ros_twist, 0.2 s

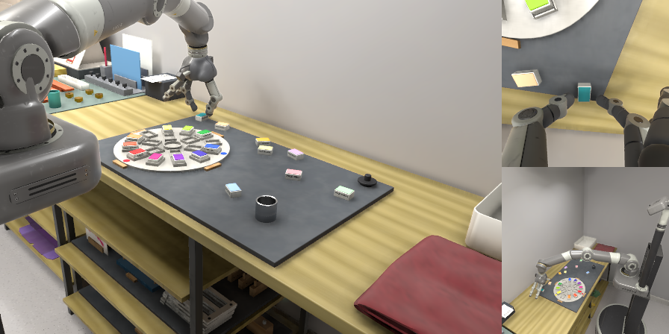R 799 337 55, 15 7 -99, -10 99 6, 39, tips 0 -32 175, 30 125 157, 0 30 178, -30 125 157. Base. Camera -212 -668 492, 72 56 -41, 63 -77 4

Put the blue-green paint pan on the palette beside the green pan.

twist: {linear: {x: 0.000, y: -0.001, z: -0.052}, angular: {x: 0.00, y: 0.00, z: 0.06}}
gripper: {position: 0.039}
thumb: {thumb_x: 0.000, thumb_y: 0.000, thumb_z: 0.000}
index: {index_x: 0.000, index_y: 0.000, index_z: 0.000}
middle: {middle_x: 0.000, middle_y: 0.000, middle_z: 0.000}
ring: {ring_x: 0.000, ring_y: 0.000, ring_z: 0.000}
cmd_vel: {linear: {x: 0.000, y: 0.000}, angular: {z: 0.00}}
